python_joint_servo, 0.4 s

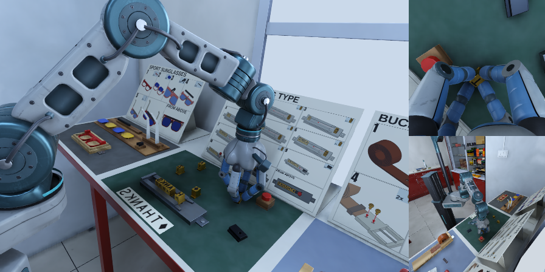R joints 29 35 38 85 0 57 -124, 397 -486 27, 0 0 -100, 50 86 0, 13, tips 0 -17 157, 19 0 157, 0 16 157, -19 0 157. Torso joints 537. Base. Camera -135 -365 401, 93 -3 -38, 0 -100 7
arm.servo_j([0.513, 0.613, 0.657, 1.489, 0.002, 0.997, -2.172])
arm.gripper.move(0.013)
arm.move_thumb(0.000, -0.017, 0.157)
arm.move_index(0.019, 0.000, 0.157)
arm.move_middle(0.000, 0.016, 0.157)
arm.move_ring(-0.019, 0.000, 0.157)
torso.move(0.537)
base.move(0.000, 0.000, 0.000)

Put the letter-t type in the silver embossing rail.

arm.servo_j([0.514, 0.612, 0.648, 1.486, 0.003, 1.008, -2.172])
arm.gripper.move(0.000)
arm.move_thumb(0.000, -0.006, 0.152)
arm.move_index(0.003, 0.000, 0.149)
arm.move_middle(0.000, -0.001, 0.148)
arm.move_ring(-0.002, 0.000, 0.149)
